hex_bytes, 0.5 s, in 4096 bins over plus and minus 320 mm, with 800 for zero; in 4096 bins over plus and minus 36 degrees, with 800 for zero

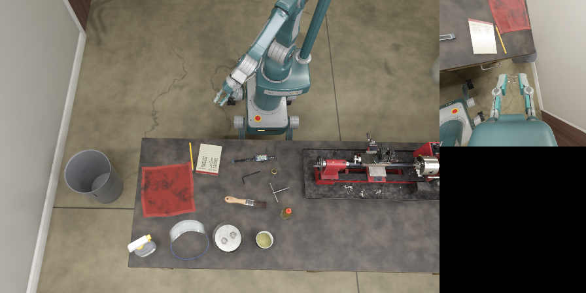R 0 1310 727, -56 71 -43, -82 -53 19, 19. Base. Camera 2437, 0 93 37, 100 0 0

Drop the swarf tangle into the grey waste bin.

7FF803804800800800DC77A63D87F4
